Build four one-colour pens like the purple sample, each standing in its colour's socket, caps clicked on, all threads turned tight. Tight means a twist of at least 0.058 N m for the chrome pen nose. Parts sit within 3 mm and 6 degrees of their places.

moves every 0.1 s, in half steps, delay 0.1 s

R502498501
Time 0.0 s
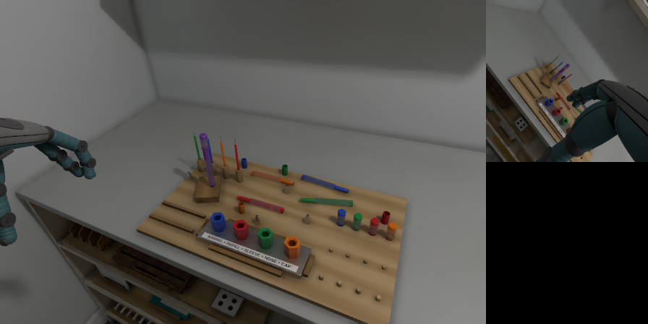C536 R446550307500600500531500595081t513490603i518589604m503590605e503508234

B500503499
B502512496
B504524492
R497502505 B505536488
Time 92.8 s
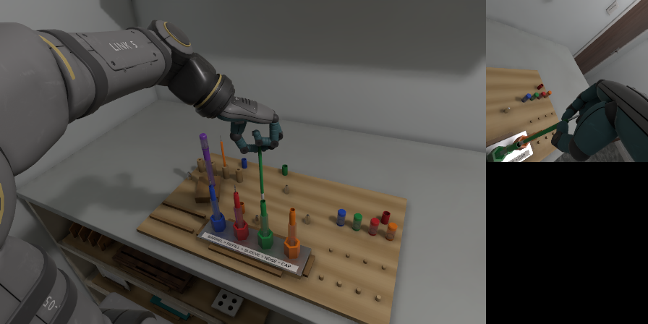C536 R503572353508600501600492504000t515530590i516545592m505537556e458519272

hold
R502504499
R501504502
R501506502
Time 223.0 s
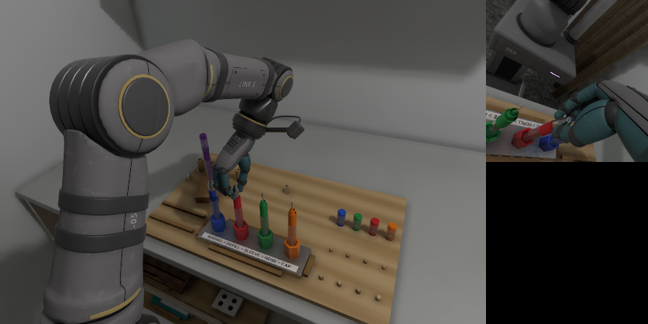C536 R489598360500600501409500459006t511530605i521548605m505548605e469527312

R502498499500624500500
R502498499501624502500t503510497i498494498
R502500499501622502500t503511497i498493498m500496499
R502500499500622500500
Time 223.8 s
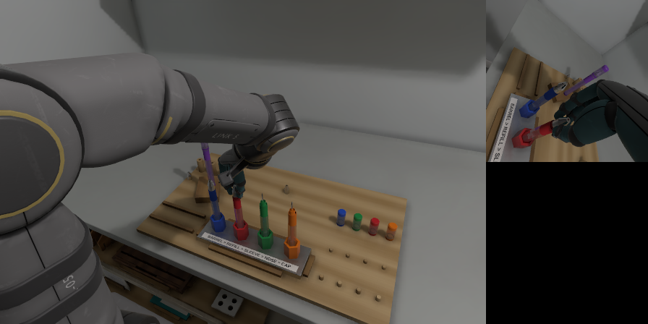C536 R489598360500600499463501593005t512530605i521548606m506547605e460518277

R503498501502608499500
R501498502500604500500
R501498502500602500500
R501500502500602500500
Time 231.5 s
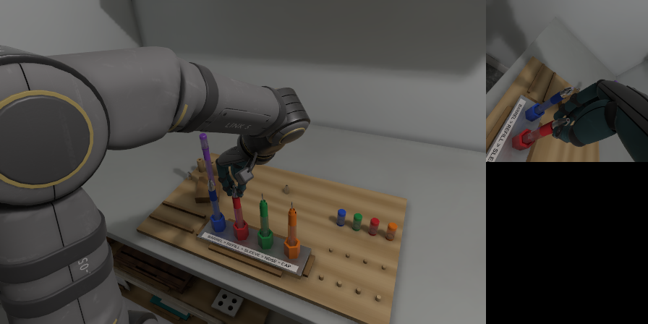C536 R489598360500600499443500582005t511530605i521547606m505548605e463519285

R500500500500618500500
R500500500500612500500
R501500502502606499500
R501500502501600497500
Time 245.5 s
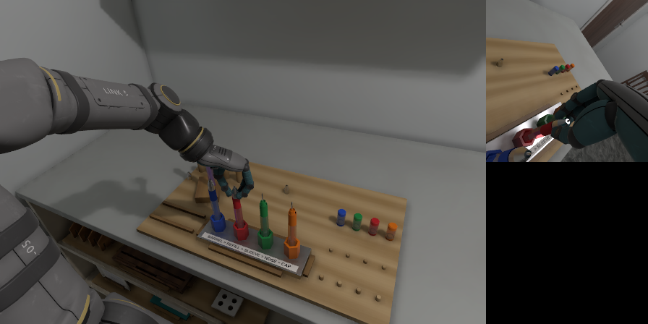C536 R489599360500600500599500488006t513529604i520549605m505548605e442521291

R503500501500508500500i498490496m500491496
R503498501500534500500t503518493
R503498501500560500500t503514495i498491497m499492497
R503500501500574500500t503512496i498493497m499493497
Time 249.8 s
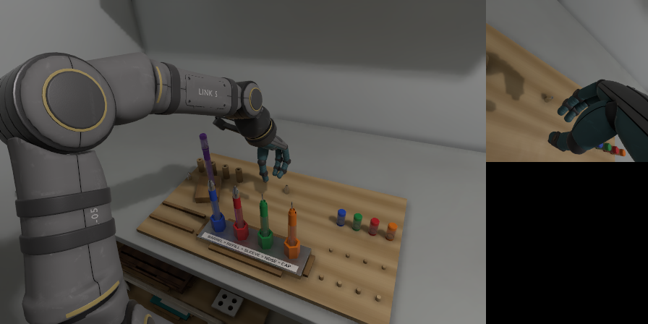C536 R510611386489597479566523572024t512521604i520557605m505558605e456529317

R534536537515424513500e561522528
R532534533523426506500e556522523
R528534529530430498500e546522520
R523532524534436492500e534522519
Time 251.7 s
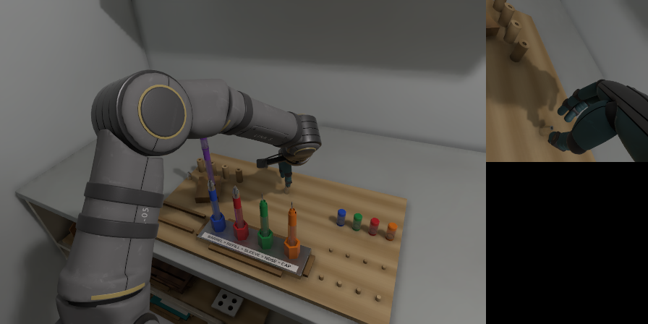C536 R518623396500600500496500600024t512521604i520557605m505558605e470537325

R502546499e492528529
R500542500e489528528
R502528499
hold
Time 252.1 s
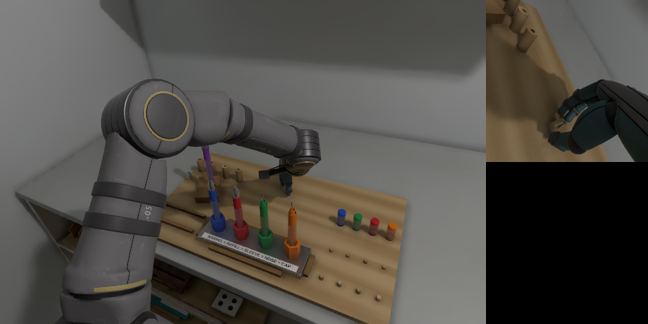C536 R518630396499600500496500600024t512521604i520557605m505558605e470541329

hold
hold
Rt500503500i500497500m500498500
Rt500505500i500495500m500495500
hold
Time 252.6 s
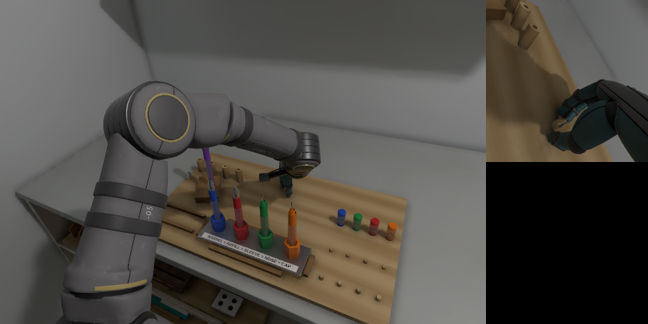C536 R518631396499600500496500600020t512523604i520555605m505556605e469542330

Rt500504500i500495500m500495500
Rt500504500i500495500m500495500
Rt500504500i500495500m500495500
Rt500504500i500495500m500495500
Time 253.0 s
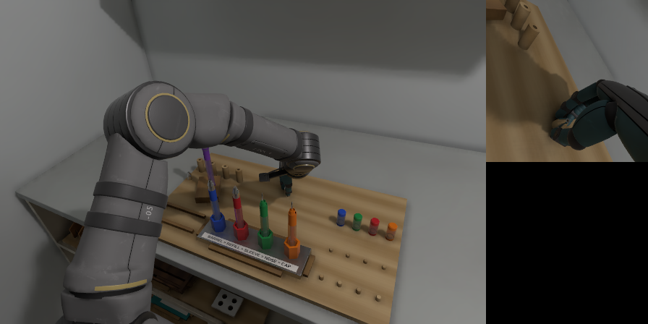C536 R518631396499600500496500600010t512528604i520550606m505550605e469542330

Rt500499500i500498500m500495500
Rt500502499m500499499
Rt501507498i499497499m500499499
Rt501512496i499496498m500498498
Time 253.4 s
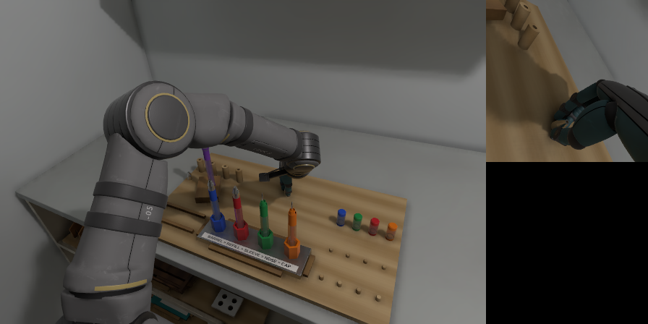C536 R518631396499600500496500600008t512527605i520548606m505548605e469542330

Rt501509498m500498499
R502496499m500497498
R501478497500494500500i499495498e491496500
R499458494500484500500m500496499e484494499
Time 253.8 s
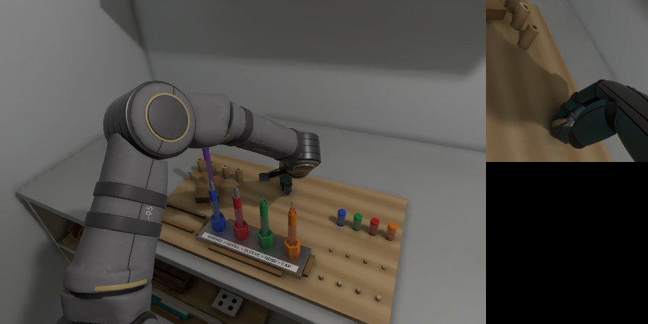C536 R518631396499600500495500600006t512529604i520548605m505548605e469542330

R492438479500462500500t501508498e483494497
R486430462500442500500e487496497
R481426449503428501500t501509497e489500501
R479428439503422501500t501510497i499495499m499496498e492506506
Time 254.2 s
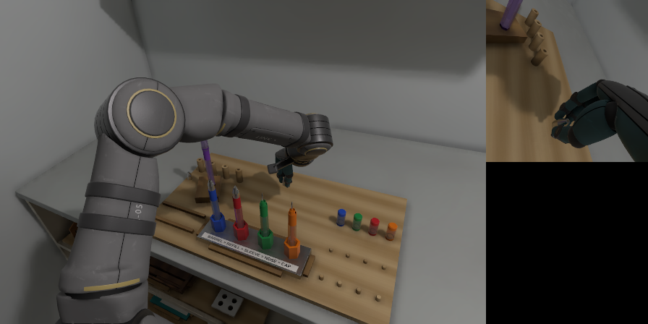C536 R516618390500600501463499593006t512529604i520548605m506548605e466541330

R478432433501420502500t501511496i499494498e494508510
R477436431501420502500t501510497e503502501
R474440430499420503500m500496498
R475440428499420503500
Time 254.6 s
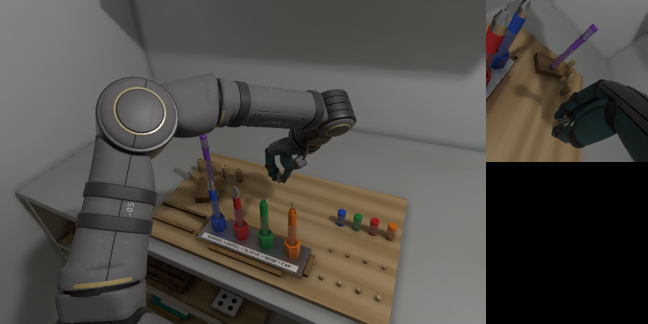C536 R511605377499600502422498563005t512530604i521548605m505547605e466541330

R474442426499420503500
R474444426499420503500e504474476
R473448424499422503500e499470471
R474452426499424503500
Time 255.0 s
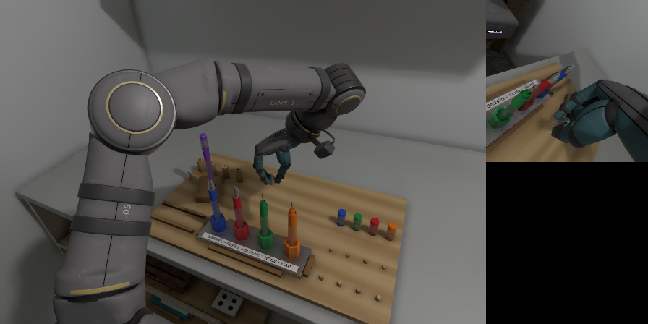C536 R507596365498600501403498523005t512530604i521548605m505547605e466538327

R477468436499436503500
R483482453499450503500
R490494471499470503500
hold
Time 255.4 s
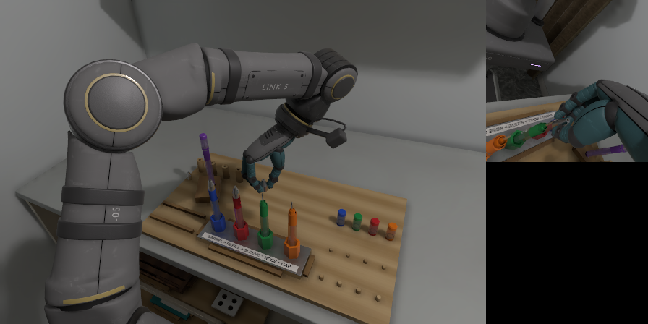C536 R503590354496600500401496485005t512530604i521548605m505547605e464533322

hold
hold
R499510503499500498500
R499518503498500496500
R497526504
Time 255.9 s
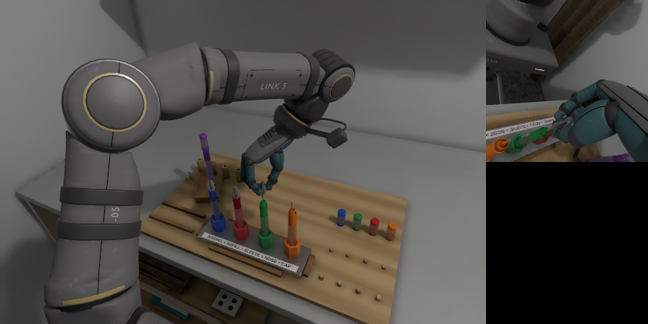C536 R502591353496600499402496482005t512530604i521548605m505547605e464533322

R499526503
R500526500499500498500
R502522499499508498500
R502514499500544500500
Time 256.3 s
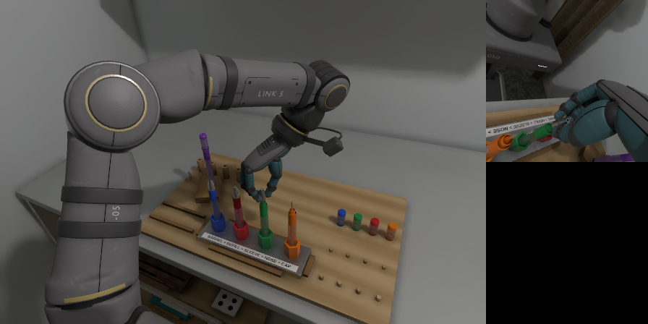C536 R502596354498600498402497481005t512530604i521548605m505547605e463534323

R502506499500584500500
R502502499502610499500
R501500497502618499500
R499500498503622501500
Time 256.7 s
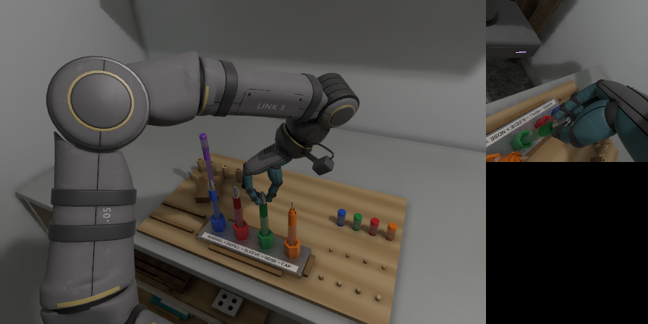C536 R502598354498600499403498525005t512530604i521548605m505547605e461531319

R499502498501620502500
R499504498501616502500e430476437
R499504498499612503500e398508479
R500502500500612500500
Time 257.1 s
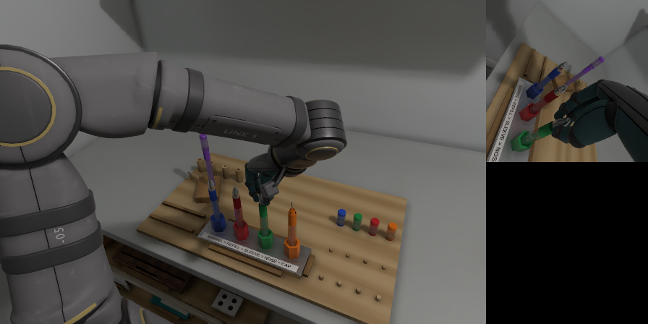C536 R502598353498600502456498590005t512530604i521548605m505547605e446524305

R499500503501616497500e352570527
R498500501501618497500e348592527
R498500501502618499500e358614524
R501502502502618499500t503510496
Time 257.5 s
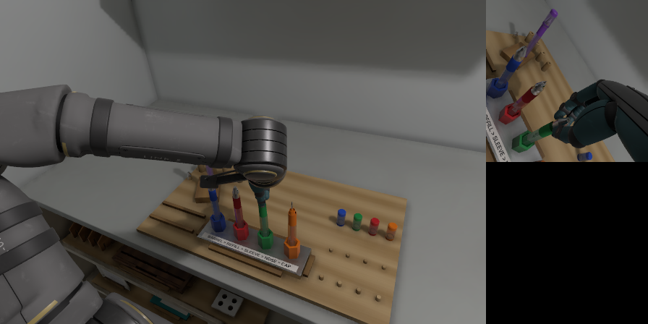C536 R501598353500600502530498595005t512530604i521548605m505547605e419539309

R501502502500618500500e403624511
R499504503499620498500e436600503
R500504504499620498500e461576506
R502502504499620498500e487550520
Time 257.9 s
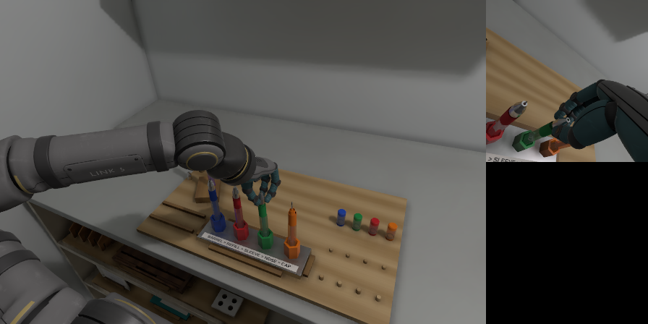C536 R501598353502600502588497547005t513530604i521548605m505548605e405558310

R504502503500620500500e510528538
R504502503500620500500e531504549
R504502503500622500500e549484558
R504502503500622500500e565474563
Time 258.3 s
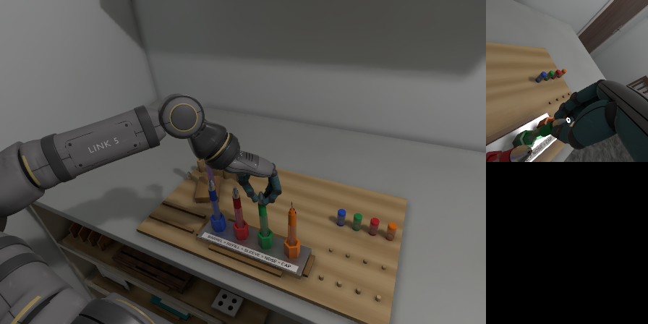C536 R501598354503600501598497482005t513530604i521548605m505548605e407561315

R504502503500620500500e577486573
R504502500500620500500e588490572
R504502500500620500500e599484564
R504502500501620502500e608474551
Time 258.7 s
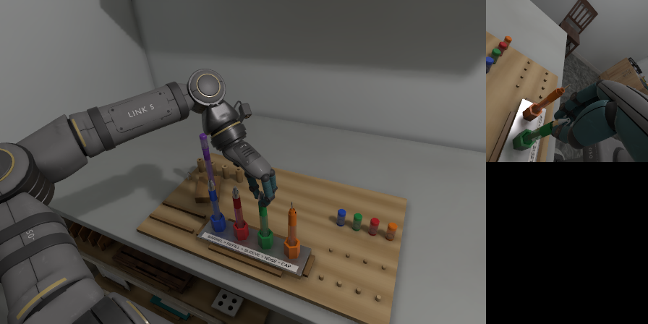C536 R501598354503600498557497418005t513530604i521548605m505548605e420558328

R504502500501618502500e607468536
R504500500501584502500e580474521
R502500499501542502500
hold
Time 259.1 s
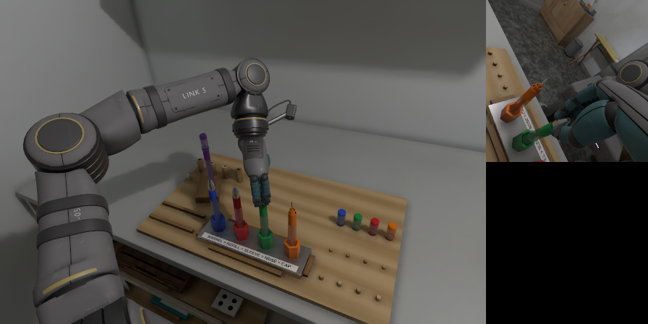C536 R502598354502600496489496401005t513530604i521548605m505548605e438553335

hold
Rt501510497i498494498
Rt501508498i498495498m500496498
Rt500503499i499498499m500498499
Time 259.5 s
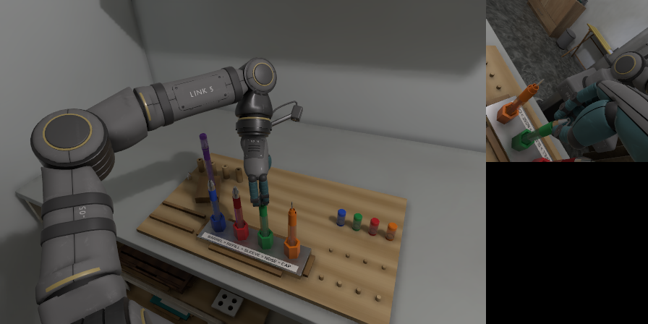C536 R502598354501600497484497401006t513529604i520548605m505548605e440552336

Rt501500500i501500500m500501500
Rt500499500i501501500
Rt500499500i500502500m500502500
Rt500498500i500503500m500503500
Rt500497500i500503500m500504500
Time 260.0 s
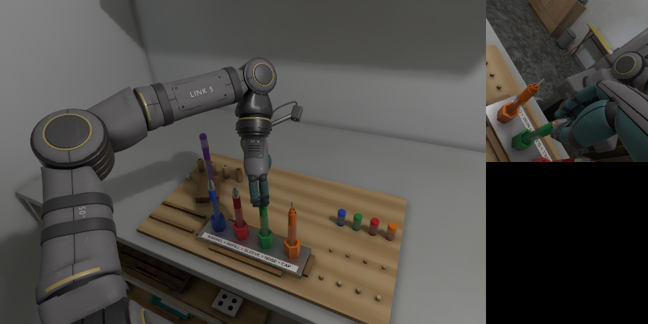C536 R502598354501600497484497401010t513527604i521550605m505550605e440552336

Ri500503500
Rt500499500i500503500m500503500
Rt500499500
R502500499500498500500i499502500
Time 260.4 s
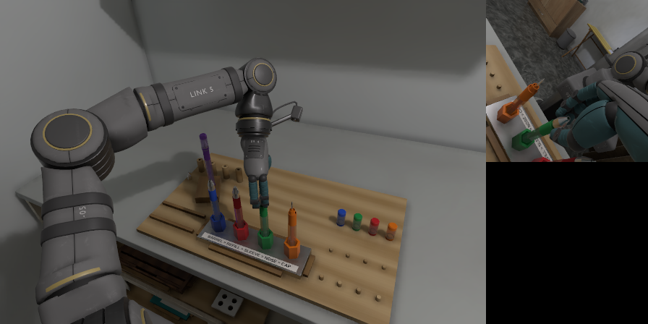C536 R502598354501600497484497401015t513525604i521553605m505553605e440552336

R502500499500466500500m500501500
R501498497503422501500
R500498496503390501500t500499500
R500498496501378502500e422450416
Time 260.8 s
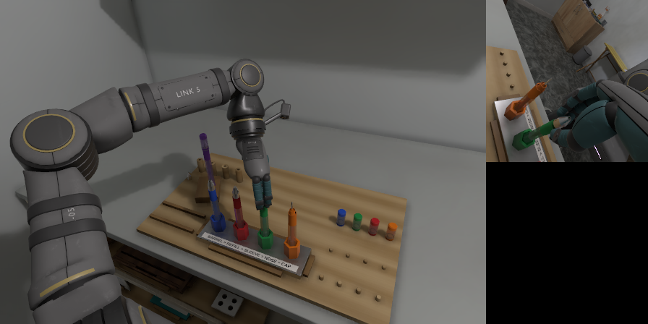C536 R502598354501600498514498401017t513525604i520555605m505554605e435551333

R501498497500376500500
R503498496500376500500
R503498496500376500500
R504500498501376502500
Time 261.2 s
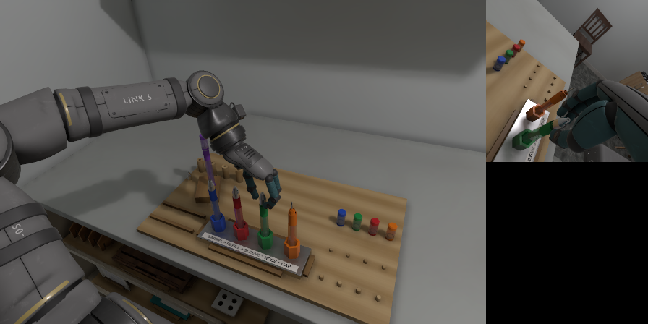C536 R502598353501600500587499450018t513524604i520555605m505555605e421538310

R504500498499376503500
R504500500498376501500
R504500500500378500500
R503500501500382500500
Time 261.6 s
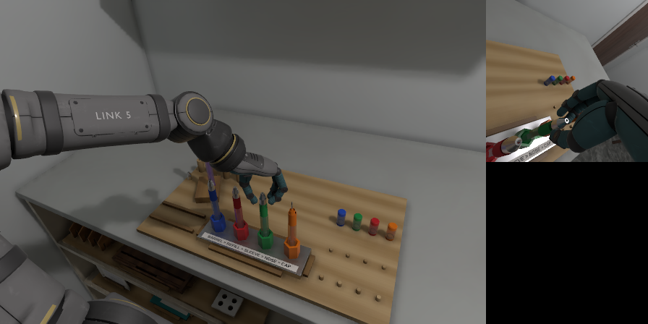C536 R502597353500600500598500519018t513524604i520555605m505555605e425528293

R503500501500386500500
R503502501502392499500
R504502500501396497500
R504502500501398497500
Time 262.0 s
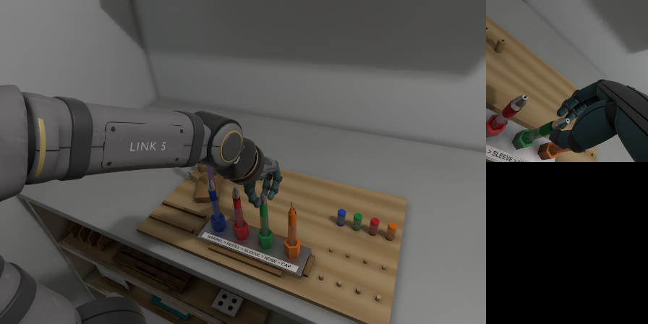C536 R502597353499600500561500580018t513524604i520555605m505555605e442520275

R505500502499396498500
R505500502500390500500
R504498503502382499500
R504498503502378499500
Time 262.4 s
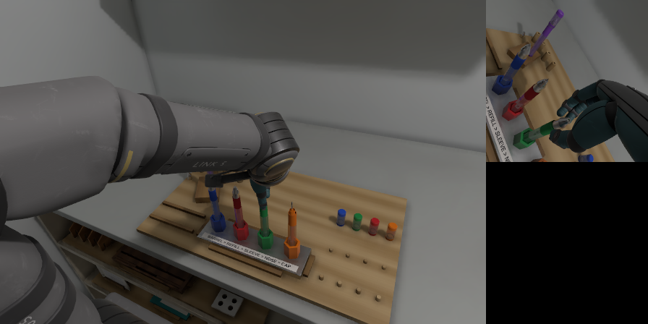C536 R502598353499600499486501599018t513524604i520555605m505555605e459518277

R504498503502376499500
R503500501502376499500
R500500500500376500500
R500500500500376500500e550532582
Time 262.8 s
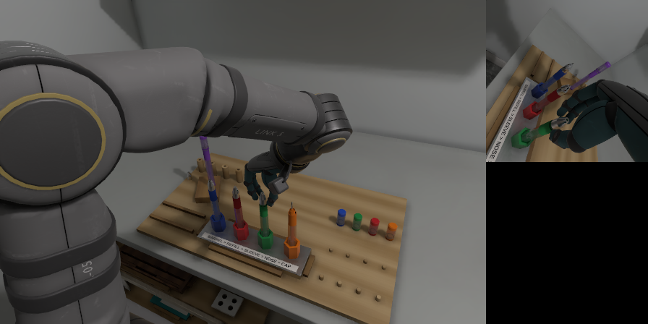C536 R502598353501600500419500558018t513524604i520555605m505555605e469521296

R500500500500376500500
R500500500501376502500
R498500501498378501500
R498500501498378501500
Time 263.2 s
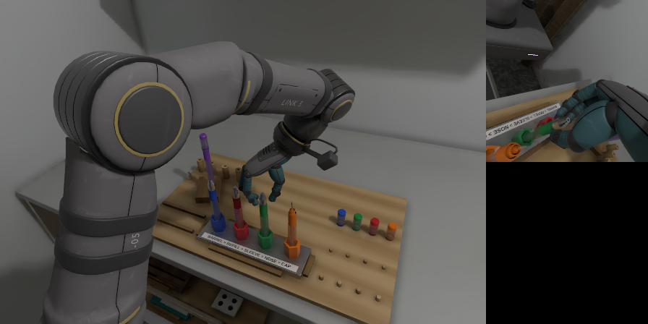C536 R502598354500600501400500491018t513524604i520555605m505555605e475526305

R500500500500382500500
R500500500500418500500
R500500500500460500500
hold
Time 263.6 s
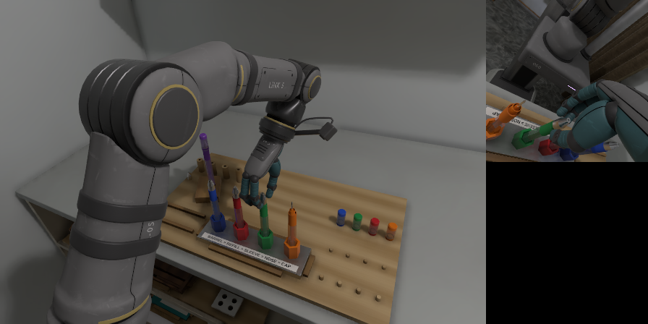C536 R502598354500600500426500433018t513524604i520555605m505555605e476529313

hold
hold
Rt500504500i500495500m500496500
hold
Rm500496500
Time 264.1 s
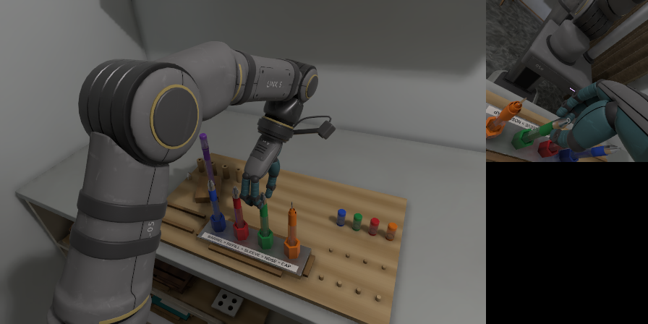C536 R502598354500600500427500431015t513525604i520553605m505553605e476530313

Rt500503500i500495500m500495500
Rt500503500i500495500
Rt500501500i500496500m500495500
Ri500499500m500499500
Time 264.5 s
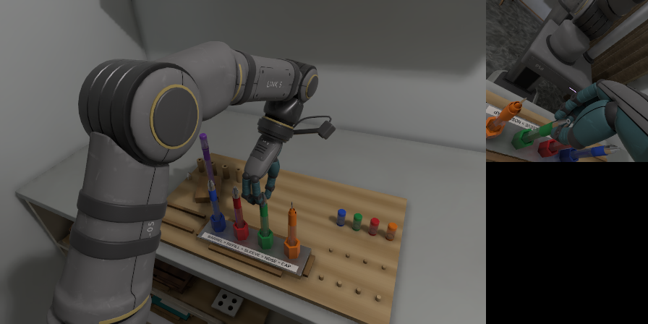C536 R502598354500600500427500431008t513528604i520548606m505548605e476530313

Rt501505499i499498499m500499499
Rt501510497i499496498m500498498
Rt501512497i499495498m500496498
R502500499500520500500
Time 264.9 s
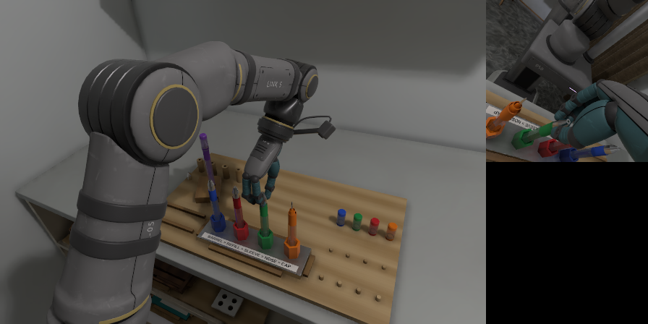C536 R502598354500600500427500431007t513529604i520548605m505548605e476530313

R502500499500560500500t501510497i499494498m500495498
R502500499500596500500
R502500499500614500500
R502500499501618502500
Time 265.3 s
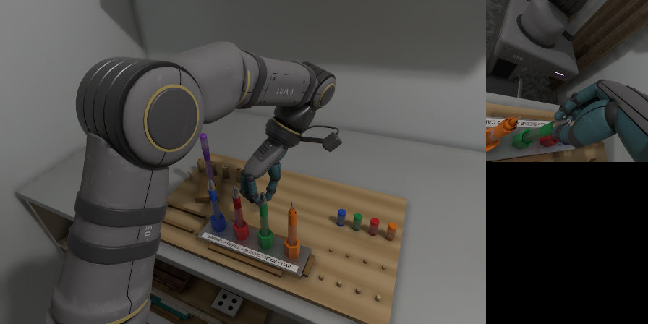C536 R502598354500600500403500476006t513529604i520547605m506548605e476527308

R502500499501618502500
R502500499500616500500
R500500500500616500500
R500500500500618500500
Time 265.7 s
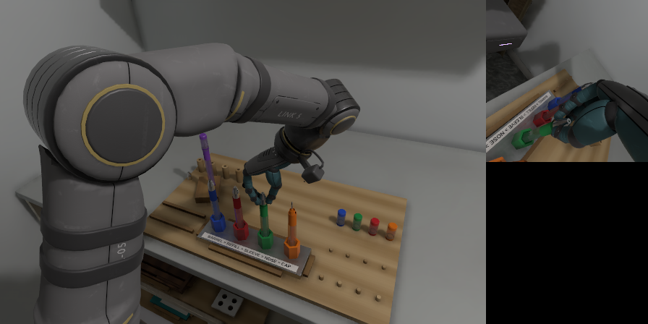C536 R502598353500600500414500550006t513529604i520547605m506548605e471522297

R500500500500618500500
R500500500500618500500
R500500500500616500500
R500500500500614500500
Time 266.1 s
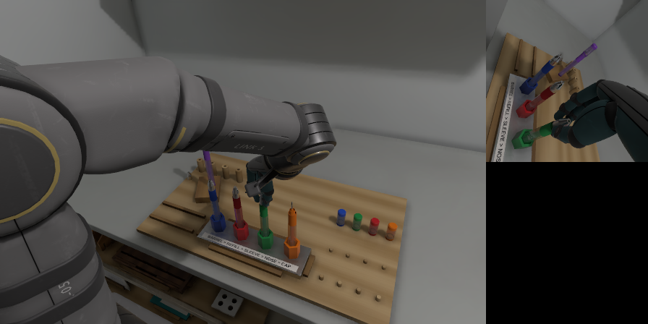C536 R502598353500600500464500593006t513529604i520547605m506548605e463519284

R503500501502612499500
R503500501502608499500
R501498502502604499500
R502498504502600499500
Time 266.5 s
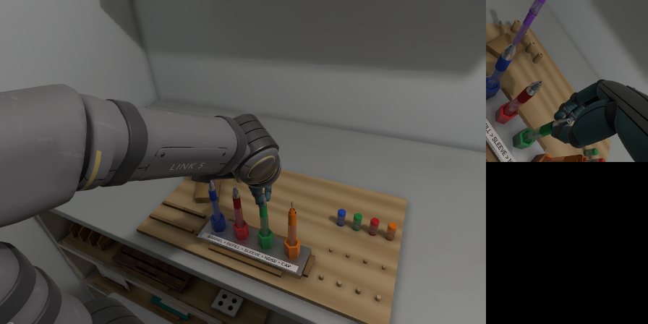C536 R502598353500600500542500591006t513529604i520547605m506548605e449519272

R502498504501604502500
R500500504501608502500
R501500502500614500500
R501502502500616500500
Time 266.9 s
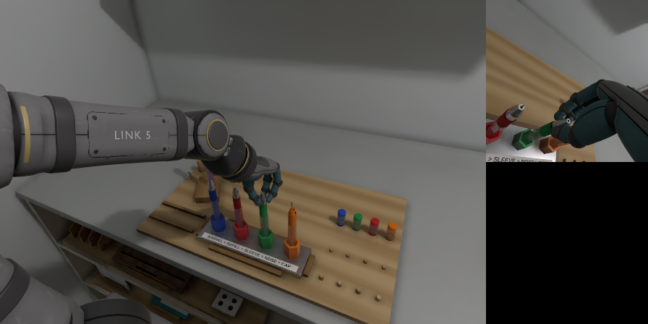C536 R502598353500600500586500551006t513529604i520547605m506548605e437522279

R501502502500618500500e445542606
R501502502500618500500
R501502502500620500500
R501502502501618502500
